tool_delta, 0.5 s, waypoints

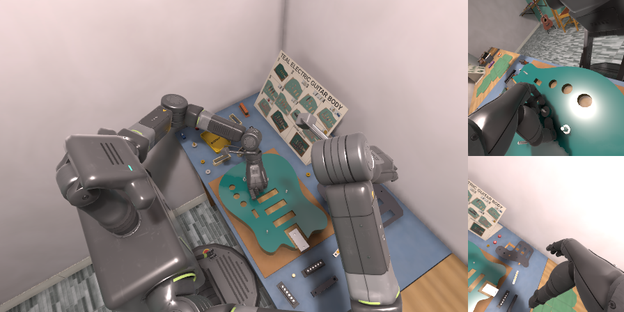R 206 550 282, 0 100 0, 86 0 51, 96, tips 15 -12 123, 21 106 124, 4 106 125, -13 107 122, -28 104 102. L -14 1022 498, 0 100 0, -9 0 100, 18, tips 18 -25 106, 17 -71 107, 6 -44 72, -10 -40 63, -21 -39 57. Base. Camera 1890, -7 84 54, 100 9 0

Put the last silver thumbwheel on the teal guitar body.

R500500500 L500500495500500500498t499500500i500503501m500500501r500500503l500500503 B500500500
